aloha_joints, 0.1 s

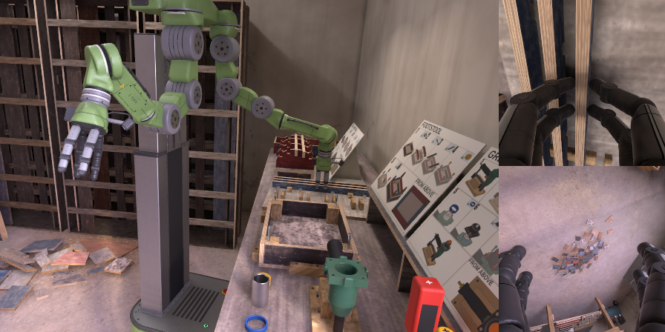R joints 88 -1 58 72 47 -129 18, 105 -723 337, 2 -42 -91, 51 -78 37, 126, tips 18 -74 147, 18 74 147, -18 74 147, -18 -74 147. L joints 6 8 45 24 18 -93 121, 543 286 48, -2 17 -99, 12 -98 -17, 15, tips 19 16 146, 18 -15 147, -18 -16 146, -18 15 147. Torso joints 831. Base. Camera 663 -1316 571, -27 92 -27, 95 30 4
[0.099, 0.139, 0.788, 0.421, 0.307, -1.618, 2.110, 0.12, 0.019, 0.016, 0.146, 0.018, -0.015, 0.147, -0.018, -0.016, 0.146, -0.018, 0.015, 0.147, 1.528, -0.026, 1.013, 1.248, 0.817, -2.256, 0.323, 1.00, 0.018, -0.074, 0.147, 0.018, 0.074, 0.147, -0.018, 0.074, 0.147, -0.018, -0.074, 0.147, 0.831, 0.000, 0.000, 0.000]

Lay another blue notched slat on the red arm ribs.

[0.100, 0.139, 0.789, 0.421, 0.307, -1.619, 2.110, 0.06, 0.019, 0.013, 0.146, 0.018, -0.013, 0.147, -0.018, -0.013, 0.146, -0.018, 0.011, 0.146, 1.528, -0.026, 1.013, 1.248, 0.817, -2.256, 0.323, 1.00, 0.018, -0.074, 0.147, 0.018, 0.074, 0.147, -0.018, 0.074, 0.147, -0.018, -0.074, 0.147, 0.831, 0.000, 0.000, 0.000]
